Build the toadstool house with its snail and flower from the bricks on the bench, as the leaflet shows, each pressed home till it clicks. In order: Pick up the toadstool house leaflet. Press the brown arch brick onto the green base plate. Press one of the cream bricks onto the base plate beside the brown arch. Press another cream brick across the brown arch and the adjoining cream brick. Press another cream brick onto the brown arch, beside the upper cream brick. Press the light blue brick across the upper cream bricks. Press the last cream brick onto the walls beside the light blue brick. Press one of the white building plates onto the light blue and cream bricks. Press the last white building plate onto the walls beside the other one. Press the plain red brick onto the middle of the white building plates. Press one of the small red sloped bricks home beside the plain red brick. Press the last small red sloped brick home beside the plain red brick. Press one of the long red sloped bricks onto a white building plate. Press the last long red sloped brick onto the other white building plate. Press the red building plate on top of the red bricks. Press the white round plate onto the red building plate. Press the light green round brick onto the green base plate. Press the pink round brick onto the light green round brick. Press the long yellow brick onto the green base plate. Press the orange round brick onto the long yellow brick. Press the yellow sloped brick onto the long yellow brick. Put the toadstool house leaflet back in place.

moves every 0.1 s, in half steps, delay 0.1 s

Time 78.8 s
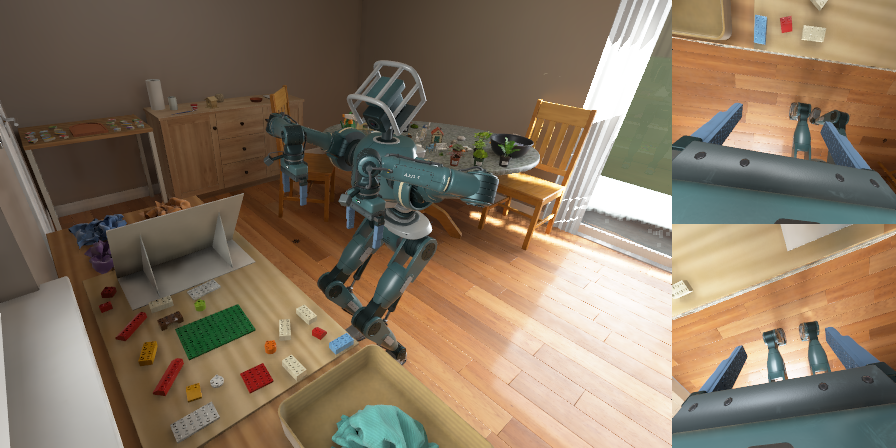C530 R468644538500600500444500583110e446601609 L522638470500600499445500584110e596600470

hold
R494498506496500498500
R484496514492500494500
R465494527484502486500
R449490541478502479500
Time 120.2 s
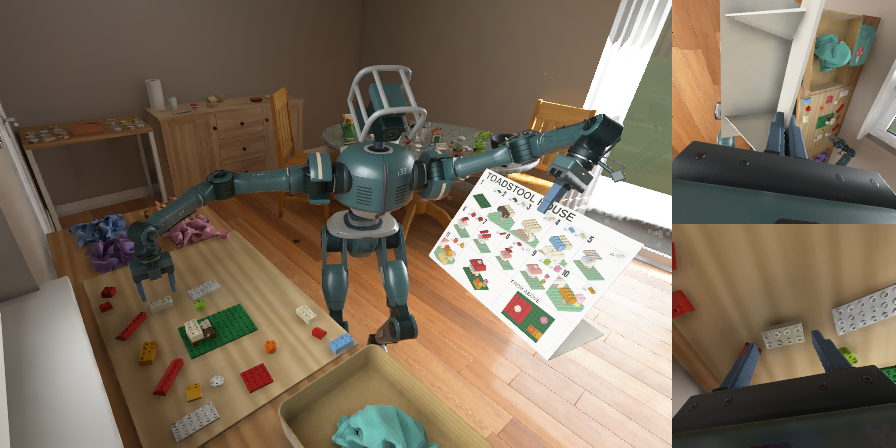C530 R370695467500600500582500557074e408631532 L625603445454587480421450465003e648589524

R500502500
hold
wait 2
R500512498
R500522496
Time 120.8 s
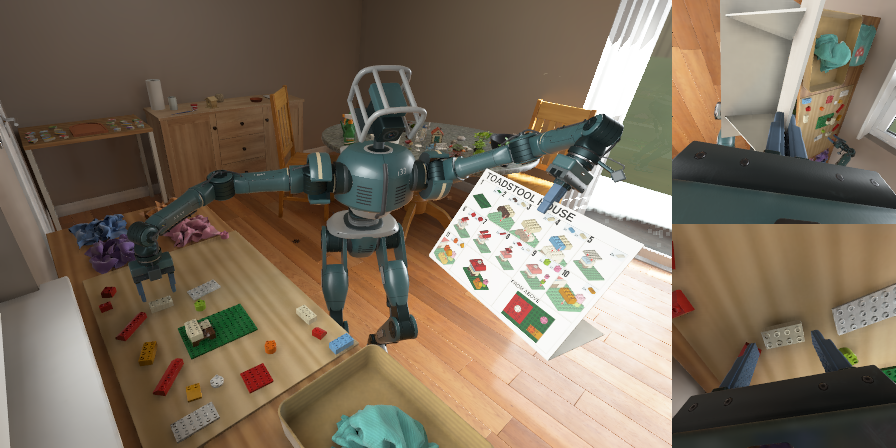C530 R371695466500600500582500557074e408631531 L625603445454587480421450465003e648589524

R500524496500498500500
R498518500500498500492
R498514500
R500510500
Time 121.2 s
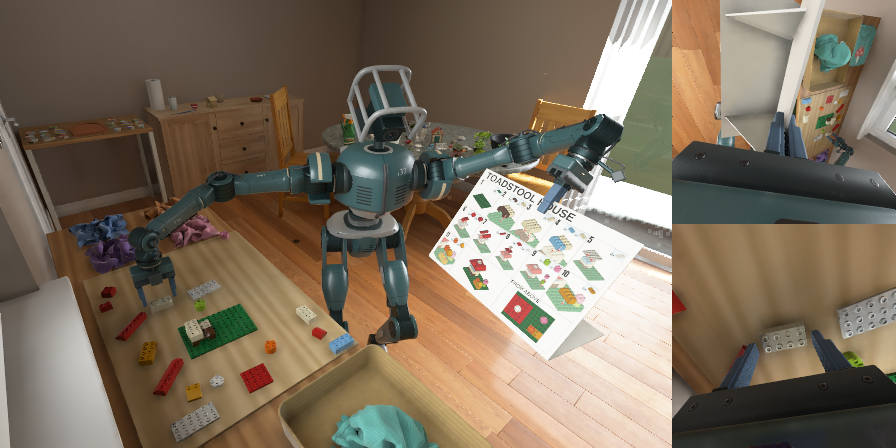C530 R370700466500600500582500558069e408632530 L625603445454587480421450465003e648589524

hold
hold
hold
R500500500500500500480
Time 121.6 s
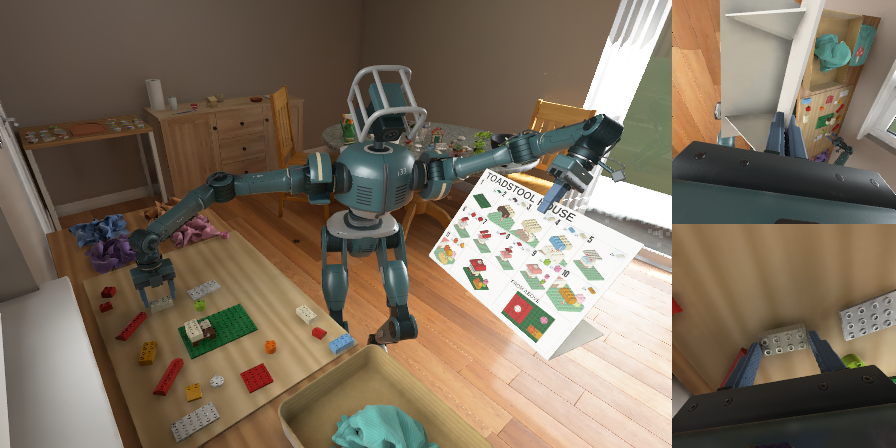C530 R371701466500600500582500558066e408632530 L625603445454587480421450465003e648589524

hold
hold
hold
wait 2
R500480500
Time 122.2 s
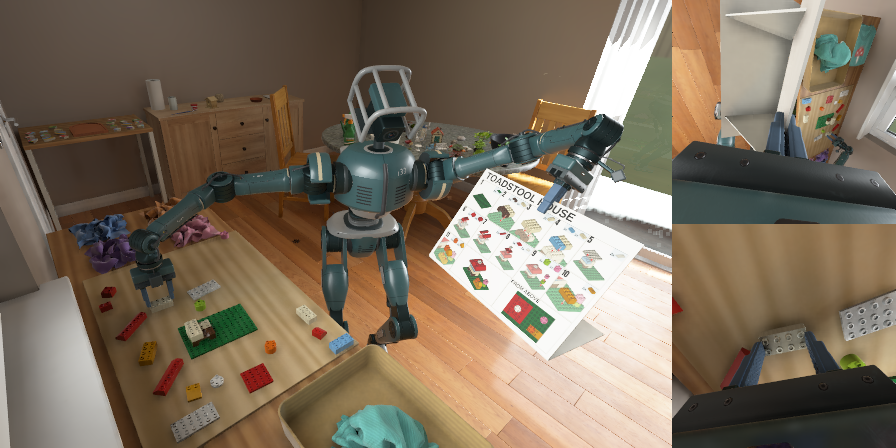C530 R371701466500600500582500558057e408632530 L625603445454587480421450465003e648589524

R502458498500504500500
R518442488500520500500
R537440477500538500500
R553454465500556500500
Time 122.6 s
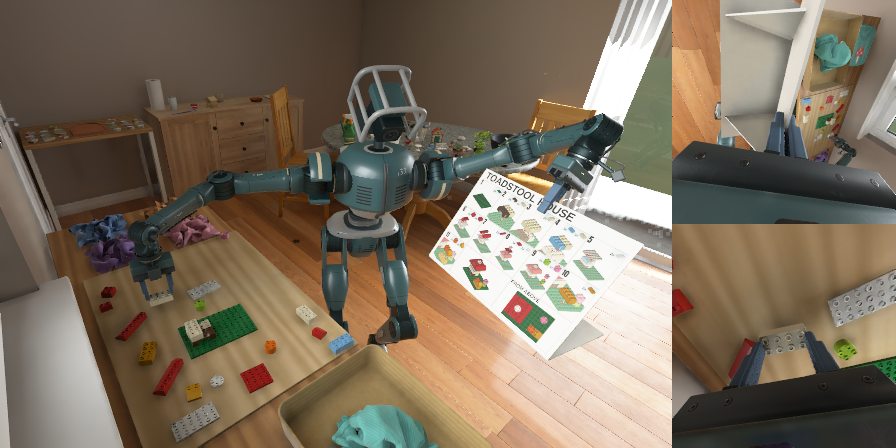C530 R373692464500600500587500550057e408631531 L625603445455587480421450465003e648589524

R565470458500568500500
R571484454500574500500
R571488452500576500500
R571490454500576498500
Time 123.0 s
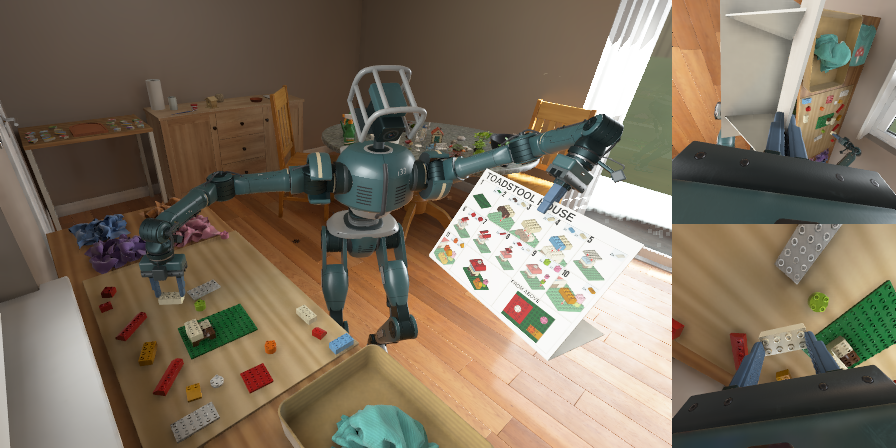C530 R387686455499600500600501503057e409630528 L625603445455587480421450465003e648589524

R571488454500576498500
R571488454500576500500
R569490454500574500500e515496460 Le500502500
R563496458500568500500
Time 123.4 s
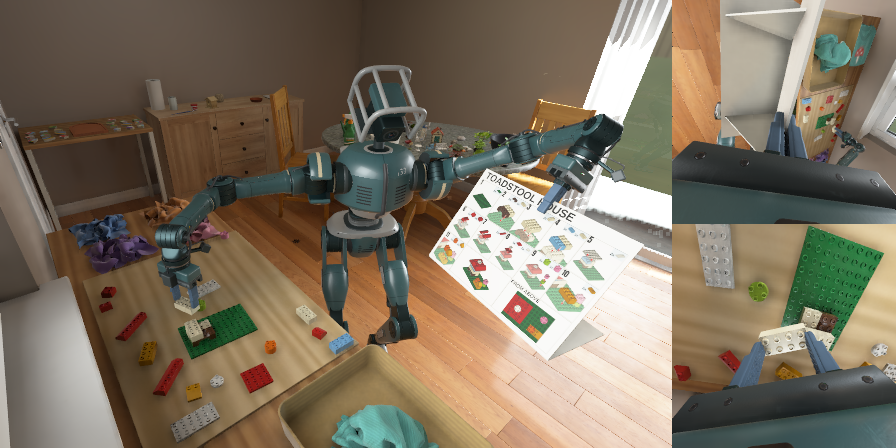C530 R402684445500600500587500450057e411631521 L625603445455587480421450465003e648589524

R555500463500558500500
R541510475500544500500
R526514483500530500500
R512514492500516498500
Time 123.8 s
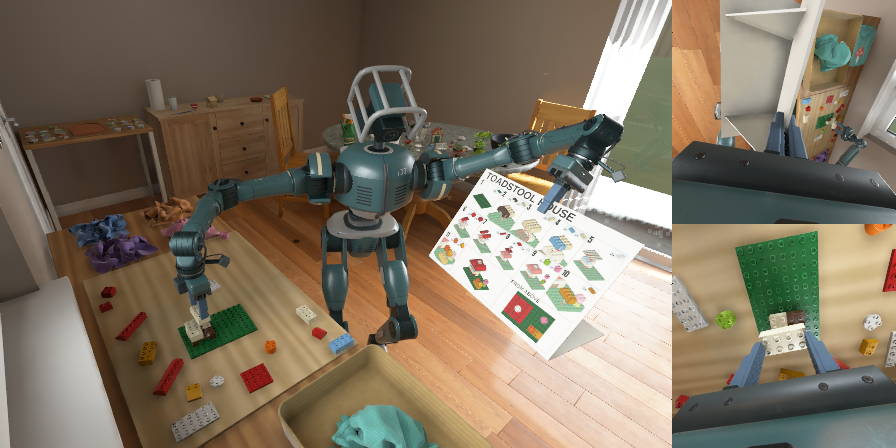C530 R412684439499600500562500421057e414631515 L625603445454587480421450465003e648589524

R504512498
R500510500
hold
hold
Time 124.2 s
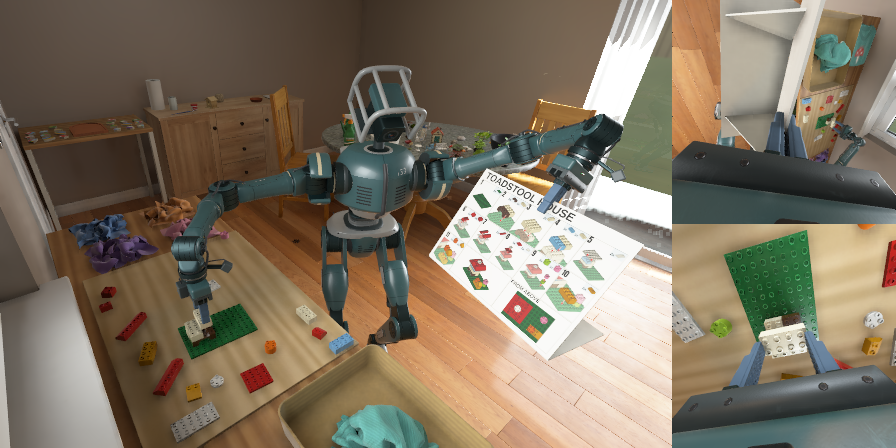C530 R413687438500600500558500419057e414632513 L625603445454587480421450465003e648589524

hold
R500500500500500502500
hold
hold
hold
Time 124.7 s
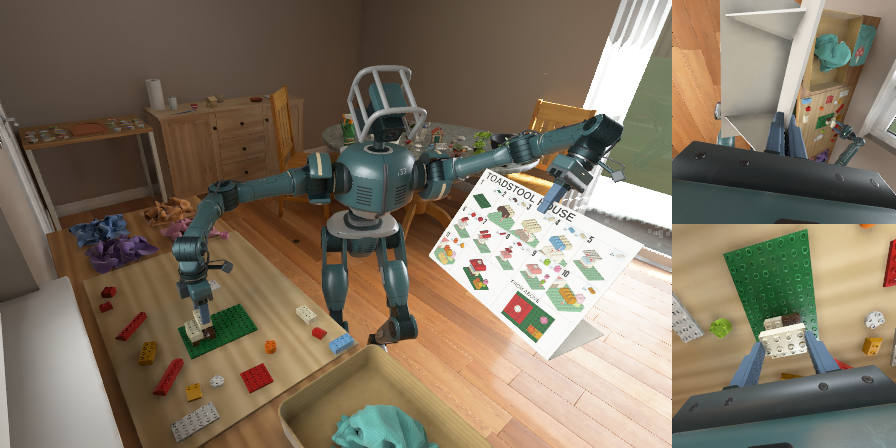C530 R413687438500600500558500419057e414632513 L625603445454587480421450465003e648589524

R504502504
R506506506
R506512506
R504516504498500500500
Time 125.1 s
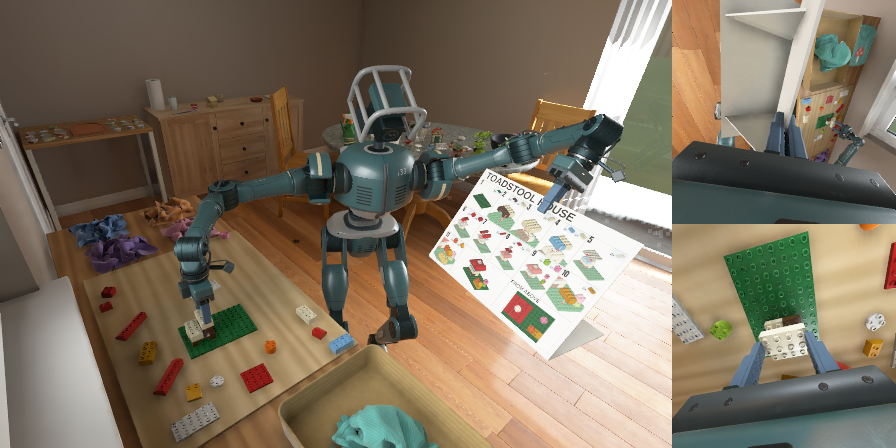C530 R414688439499600500558500419057e414632514 L625603445454587480421450465003e648589524

R500518502
R498518500
R498518498
R496516498
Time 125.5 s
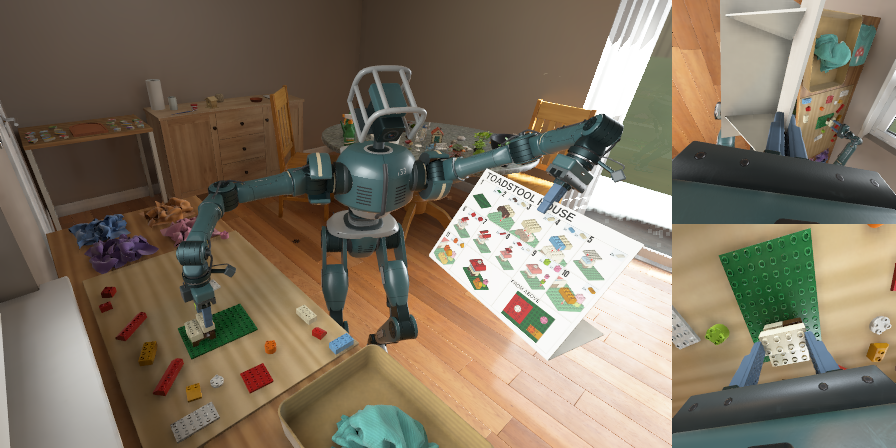C530 R414692439500600499558500419057e414633515 L625603445454587480421450465003e648589524

R496512498
R498510498
hold
R502504500500500502500
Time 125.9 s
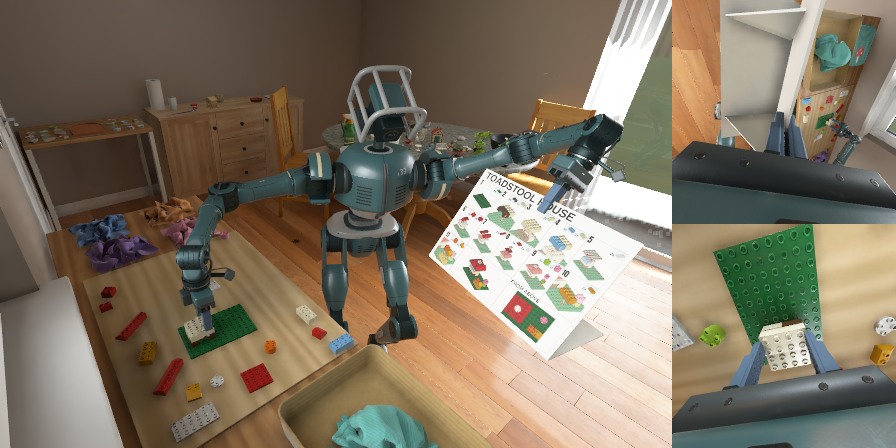C530 R414694438500600499558500419057e414633514 L625603445454587480421450465003e648589524

R502504502
R500508502
R498518502
R498532500
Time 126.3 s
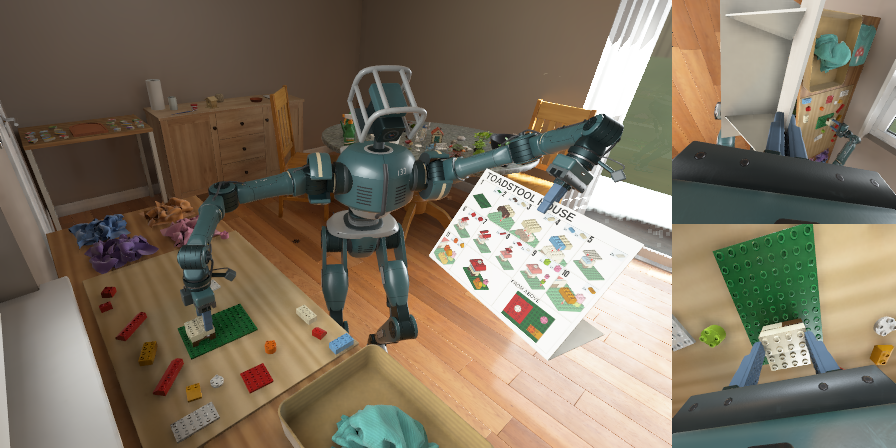C530 R414694439499600499558500419057e414633514 L626603445454587480421450465003e648589524

R498538500
R498538500
hold
R500538500
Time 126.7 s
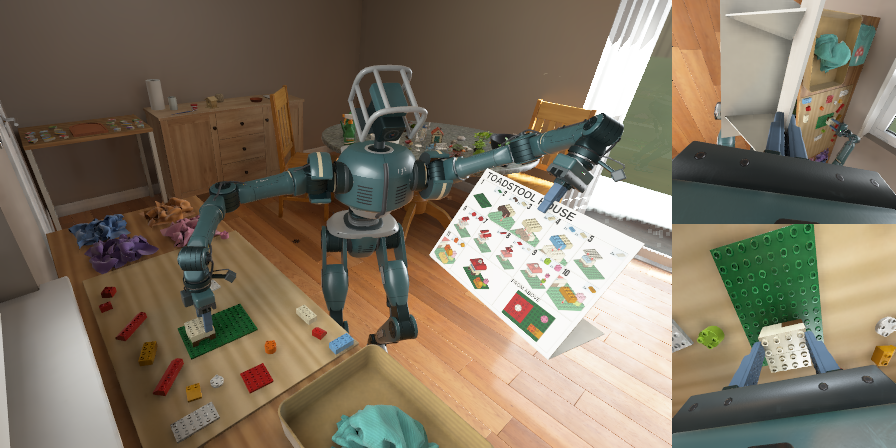C530 R414695438499600498558500419057e414634514 L626603446454586479421450465003e648589524

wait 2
R500518502
R500502502502500498510
R500498502
hold
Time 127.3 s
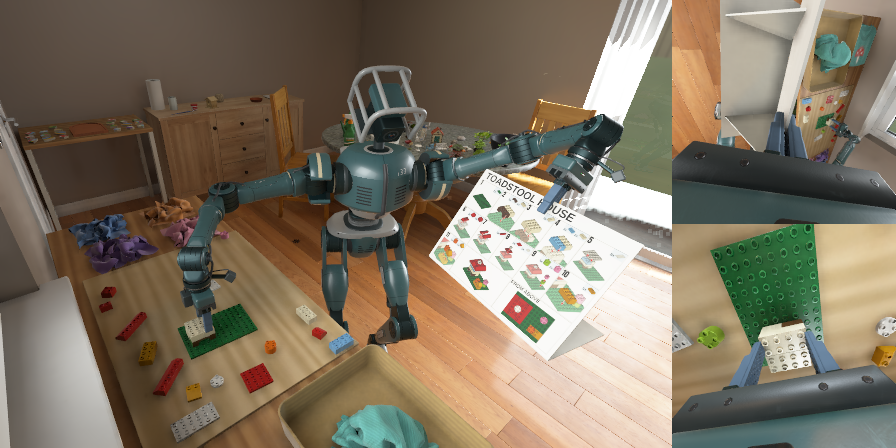C530 R414695438499600499558500419057e414634514 L625603445455587480421450465003e648589524

R500498500
hold
hold
hold
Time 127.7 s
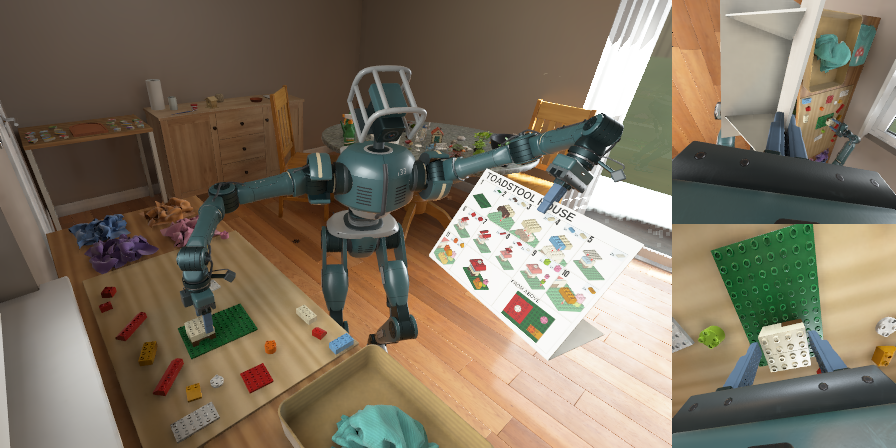C530 R414695438499600499558500419067e414634514 L625603445455587480421450465003e648589524

hold
R500482500
R504462500500498500500
R530448499500486500500
R562450496500470500507
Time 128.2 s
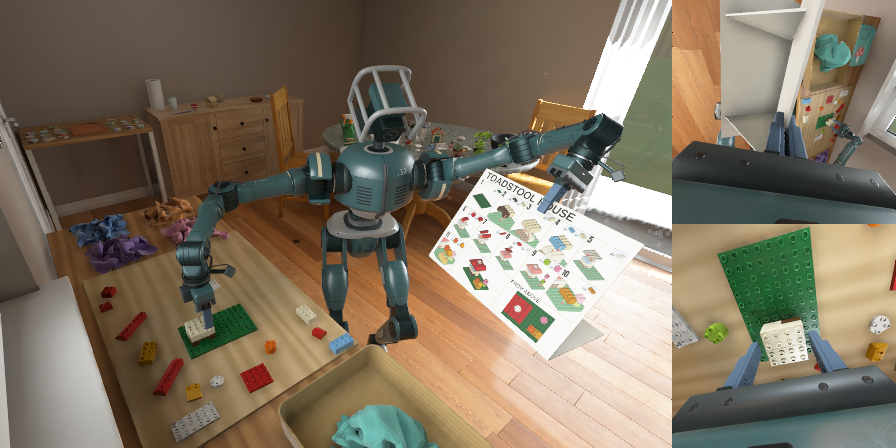C530 R415689438499600499559500420067e414633514 L625603445455587480421450465003e648589524

R592468492500456500500
R608490491502448500500
R618504489502444500500e519498464
R620510489500442500500
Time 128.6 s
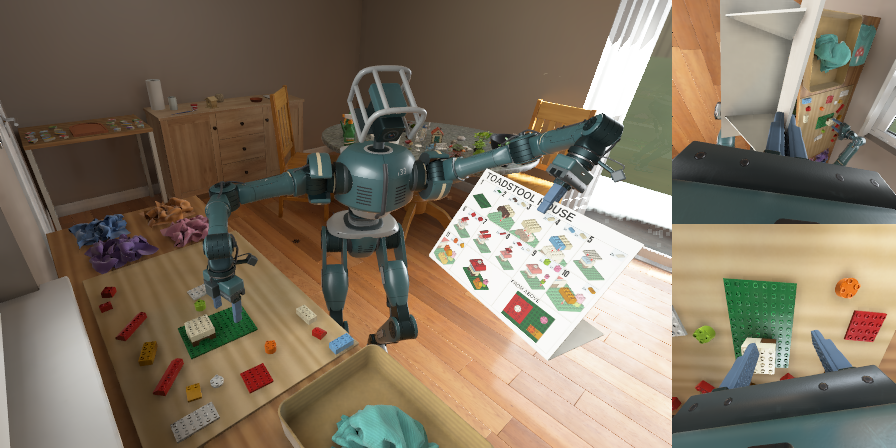C530 R435684437499600500582500443074e416632511 L625603445455587480421450465003e648589524

R618510491500444498500
R618512491500444498500
R618510491500444500500
R618510491500444500500
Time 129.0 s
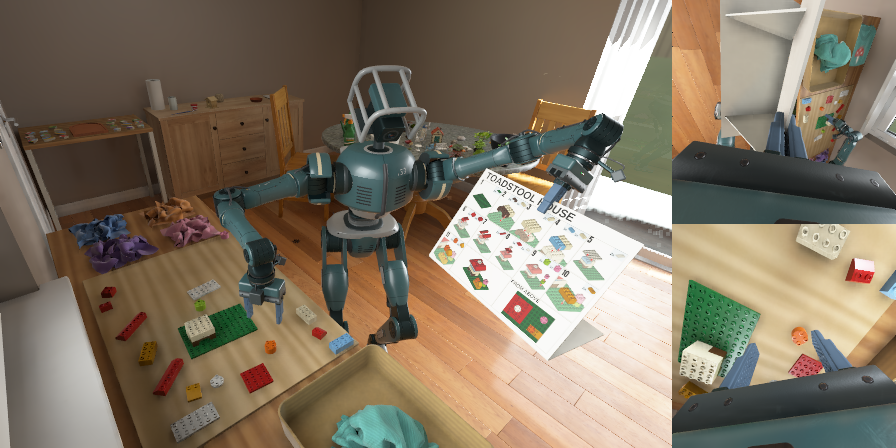C530 R463686435500600499599500487074e424633499 L625603445455587480421450465003e648589524

R618510491500444500500
R618510489500444498500e559500441
R618512489502442498500
R616510491500444500500
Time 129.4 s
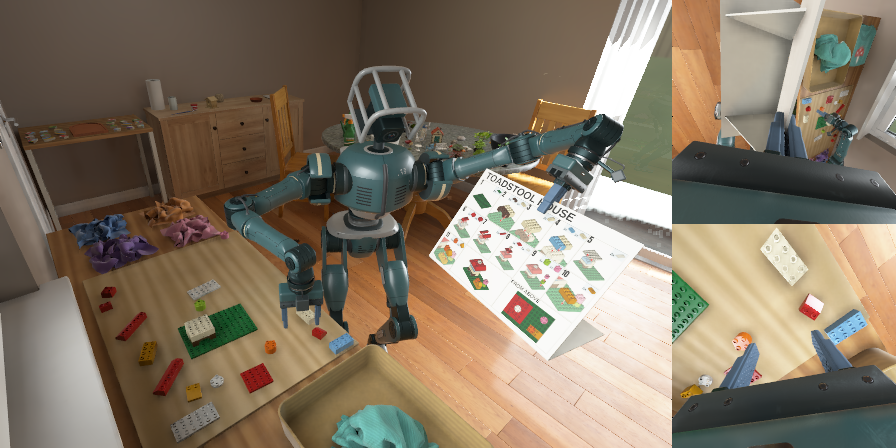C530 R485688433500600500597500523074e432634490 L625603445455587480421450465003e648589524

R606514493500450500500
R590518492500458500500
R566522494500468498500
R542522497500480498500
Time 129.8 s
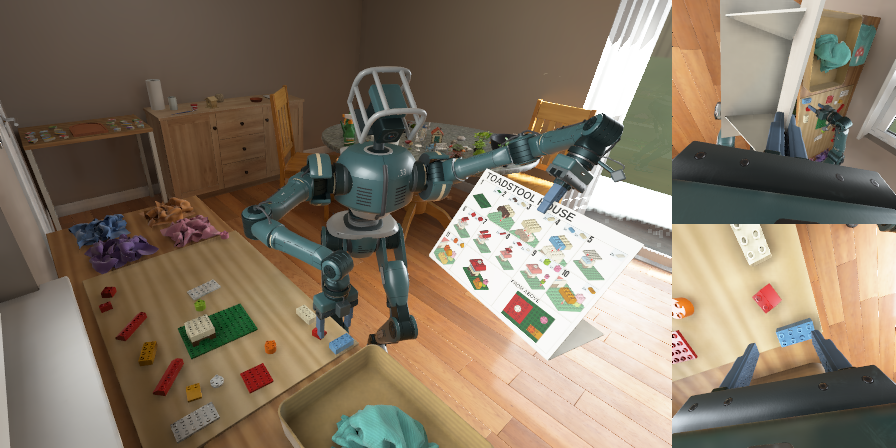C530 R507692431500600500583500556074e447635480 L625603445455587480421450465003e647589523

R518518498
R506512500500498500500
R500508500
hold
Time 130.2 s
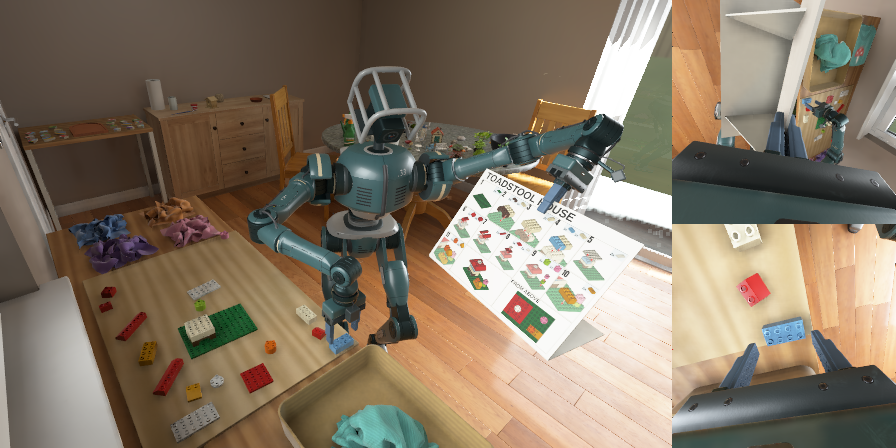C530 R510695431500600500580500561074e451637478 L625603445455587480421450465003e647589523

R500502500498500500500
hold
hold
hold
R498510502500498500500
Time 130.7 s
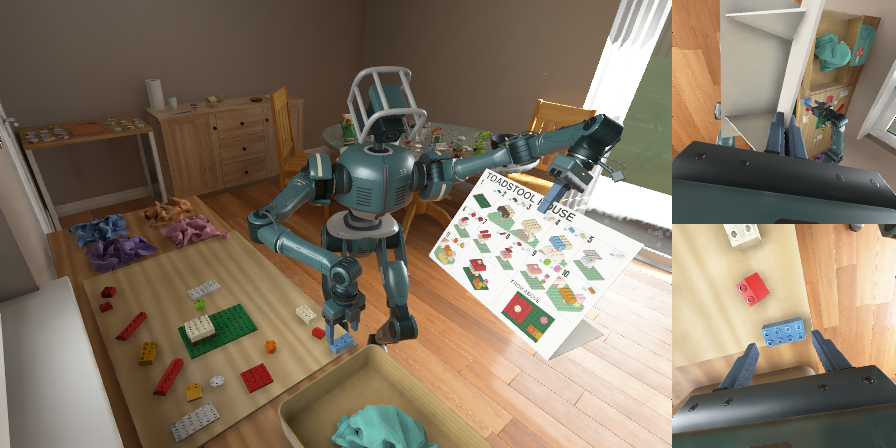C530 R510696431500600500580500561074e451638478 L625603445454587480421450465003e647589523

R498520504
R498522502
R500518500500500500492
R500514500
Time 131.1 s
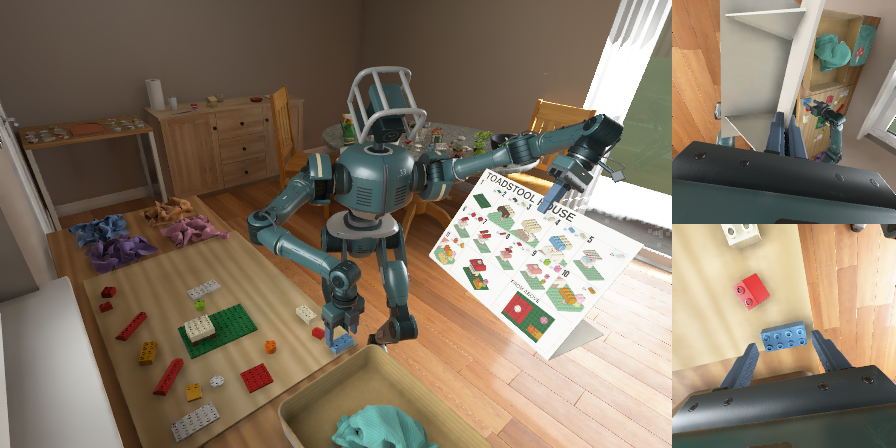C530 R510699431500600500579500561072e451639478 L625603445454587480421450465003e647589523

R500510500
hold
hold
R500500502500500500480
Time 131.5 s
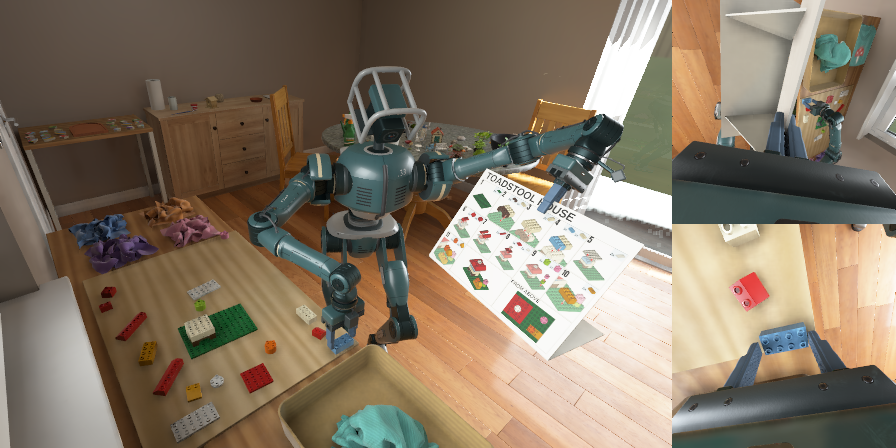C530 R510701431500600500579500561066e451640478 L625603445454587480421450465003e647589523

hold
hold
hold
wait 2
R500482500
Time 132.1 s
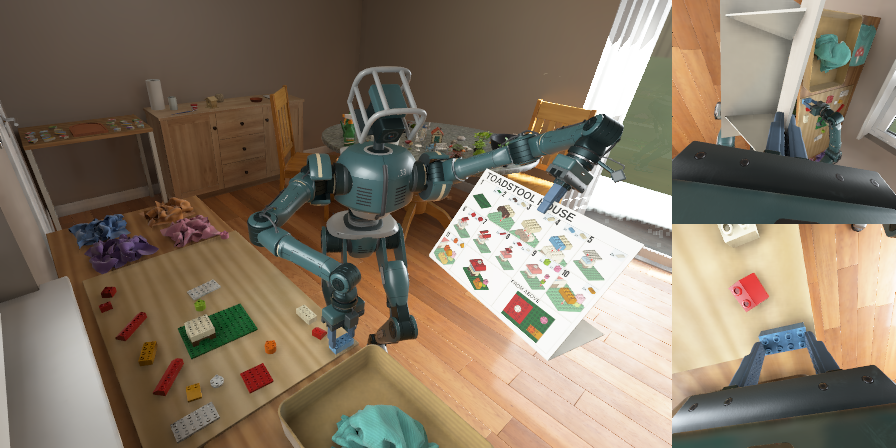C530 R510701432500600500579500561057e451640478 L625603445454587480421450465003e647589523

R494460500
R468442499
R434440502
R398454501
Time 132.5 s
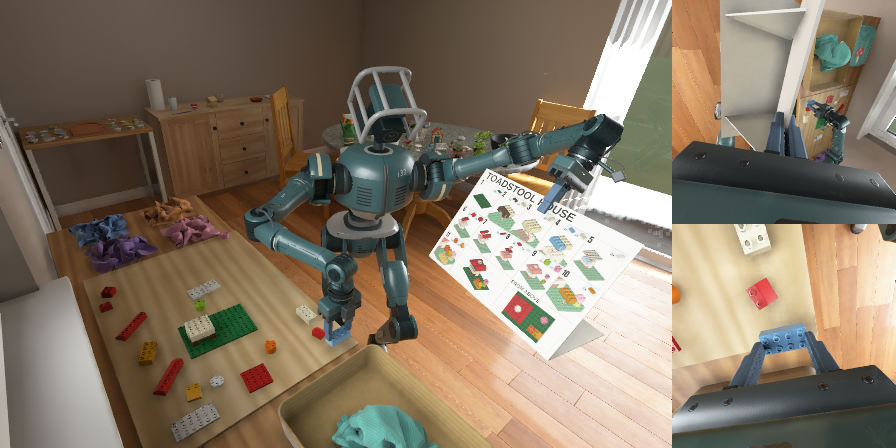C530 R506692431500600499579500561057e449637479 L626603445454587480421450465003e647589523

R374470503502502500500
R364482503
R362488503500502500500
R360492503500502500500e439486559
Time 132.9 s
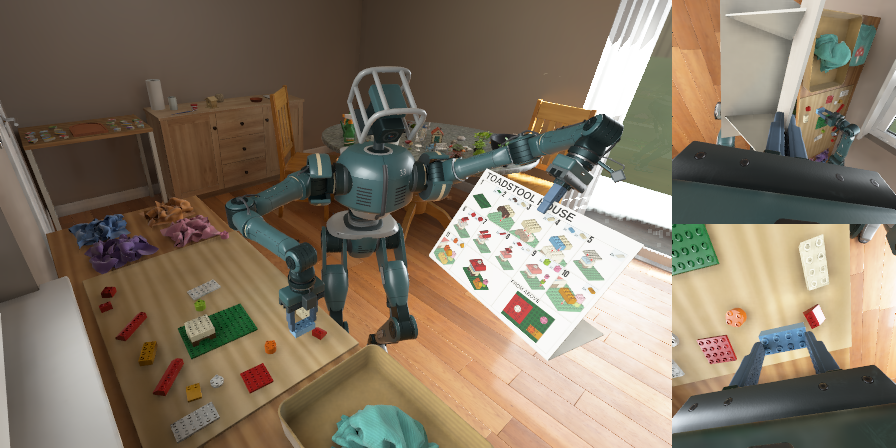C530 R479686432500600500580500561057e434634489 L625603445454587480421450465003e647589523

R362492503
R362490503500502500500
R362490505
R362492505
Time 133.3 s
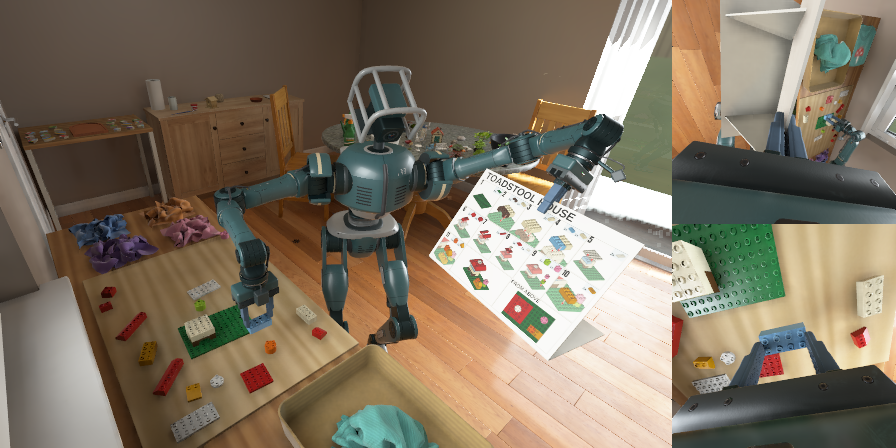C530 R450684432501600500580499559057e422632501 L625603445454587480421450465003e648589524

R364494503500502502500
R378498501
R392502503
R422508502
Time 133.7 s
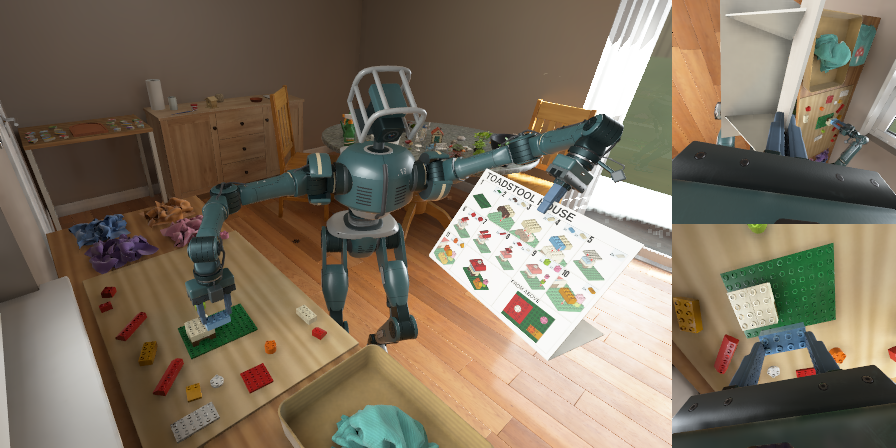C530 R423683433500600500581500559057e418631508 L625603445454587480421450465003e648589524

R448514501500502500500
R476514499
R492512500
R500508500
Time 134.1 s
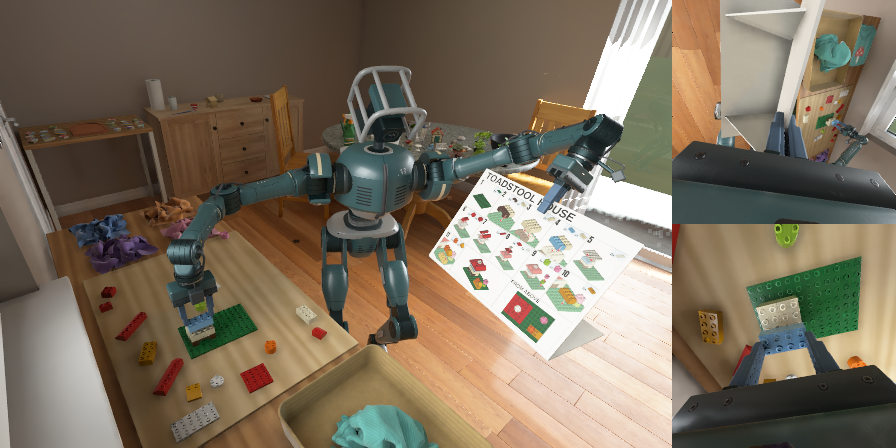C530 R413686433501600500581500558057e417632508 L625603445454587480421450465003e648589524

hold
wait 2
R500502500
hold
R500500500
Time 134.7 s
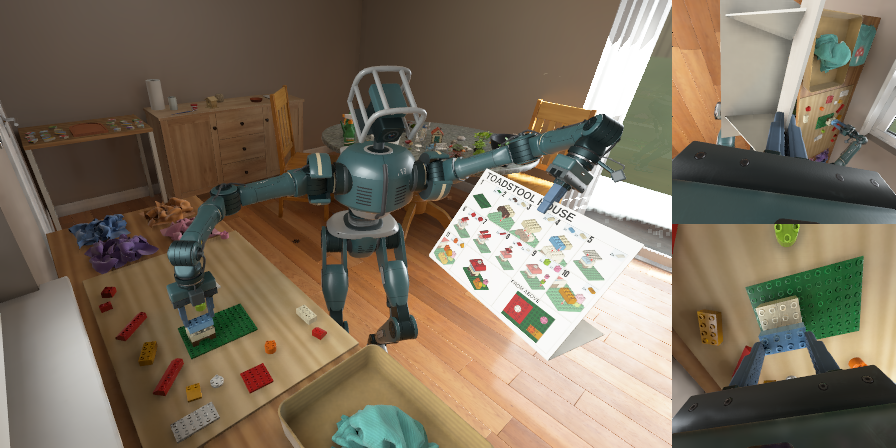C530 R413687433500600500581500558057e417632508 L625603445454587480421450465003e648589524

hold
R500500500
R500506502498498502500
R500512502
R500512500
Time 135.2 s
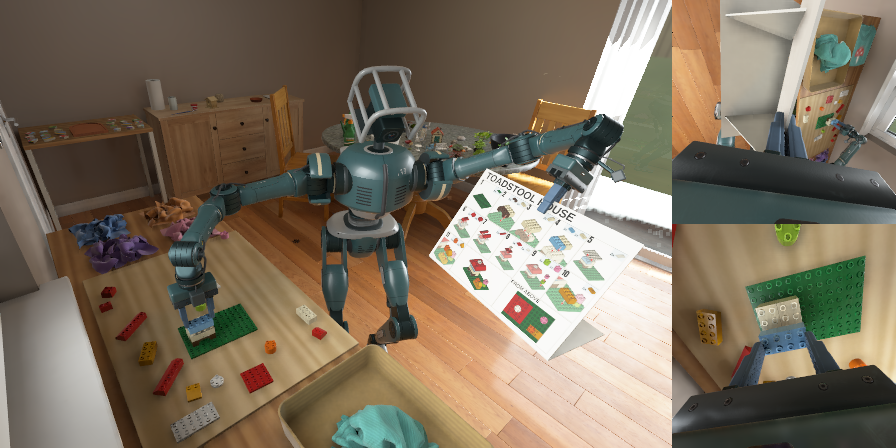C530 R413688433500600499581501559057e417632508 L625603445454587480421450465003e648589524

R502510498
R502506500
R500504502
R498506502
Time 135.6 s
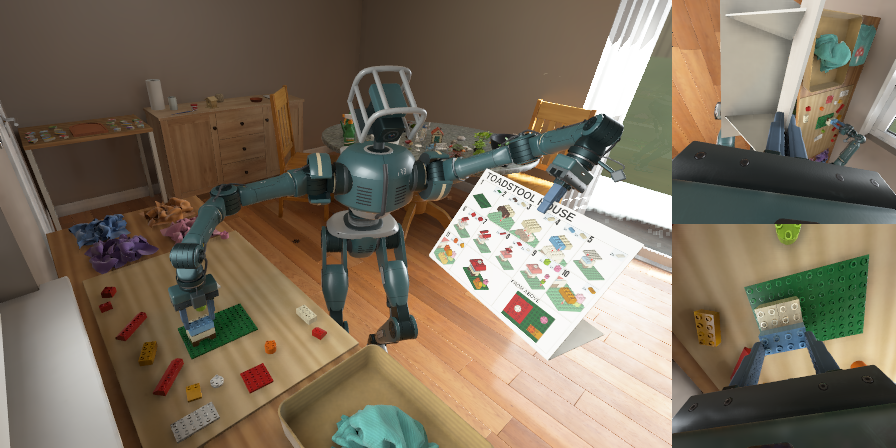C530 R413689433499600499581501559057e417633509 L625603445454587480421450465003e648589524

R498508500
R498520500
R498532500
R498538500
R498538502
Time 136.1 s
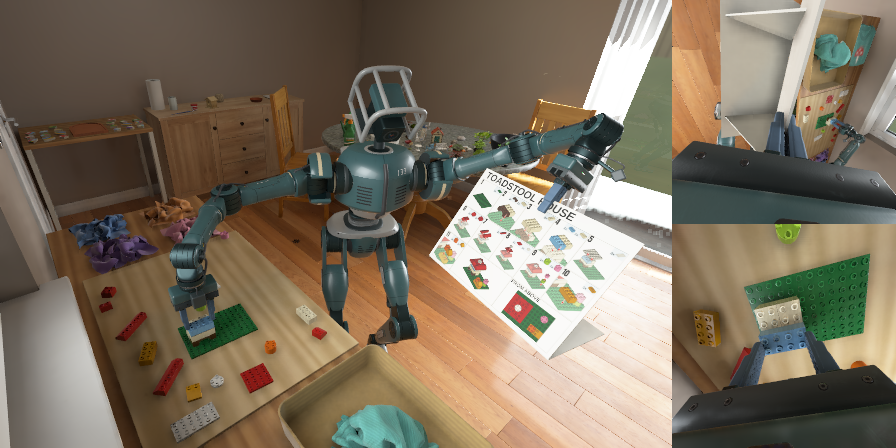C530 R413690433500600498581501559057e417633509 L626603446454587479421450465003e648589524

R498538502
hold
hold
R498518502
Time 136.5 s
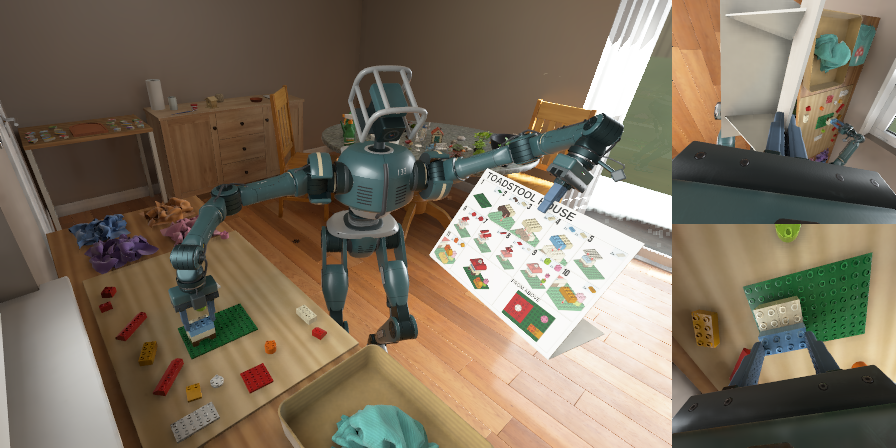C530 R413690433500600498581501559057e417633509 L626603446454586479421450465003e648589524

R498502502502500502510
R498498502
hold
hold
